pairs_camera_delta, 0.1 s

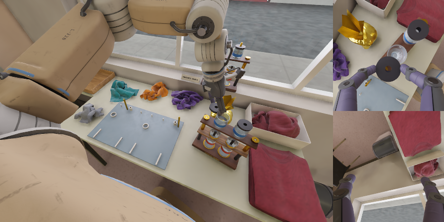R 603 155 202, 32 41 85, -63 -58 52, 126, tips 0 -74 146, 0 74 147. L 187 -16 476, 34 59 73, 15 74 -66, 43, tips 0 30 145, 0 -30 146. Base. Head 36 48. Camera 626, 0 -67 -74

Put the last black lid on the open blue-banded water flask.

R: position x=+0 y=+0 z=+0 thumb thumb_x=+0 thumb_y=+0 thumb_z=+0 index index_x=+0 index_y=+0 index_z=+0 | L: position x=+24 y=+9 z=-9 rotation rx=+0.0 ry=+3.2 rz=+3.1 grip=-15 thumb thumb_x=+0 thumb_y=-18 thumb_z=-5 index index_x=+0 index_y=+26 index_z=-8 | base forward=+0 left=+0 turn_left=+0.0 | head pan=-0.1 tilt=+0.0
